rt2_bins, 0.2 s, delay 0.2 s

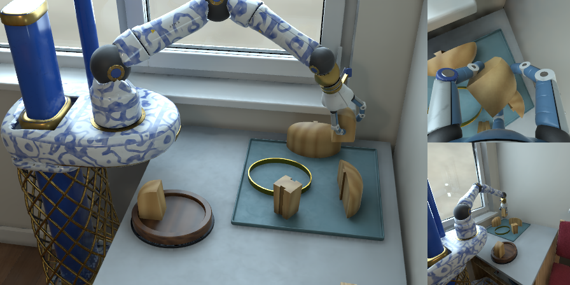R 720 148 184, 37 26 -89, 58 -81 1, 54, tips 0 -37 146, 26 16 144, -32 19 146. Base. Camera 613 -1321 1112, -16 80 -57, 98 18 -2

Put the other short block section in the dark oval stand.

0 97 103 128 127 128 127 185 128 128 128 128 128 128 128 128 128 128 128 128
